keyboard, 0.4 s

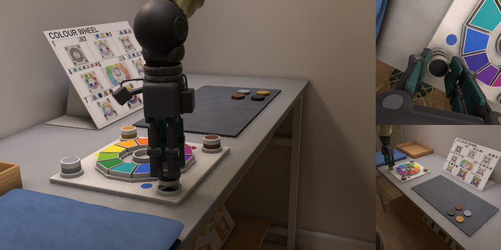R -44 277 671, 0 100 0, 16 0 99, 35. Camera 343, -1 30 95, 100 3 0

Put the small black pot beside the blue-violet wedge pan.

> a1 f7 s1 x5
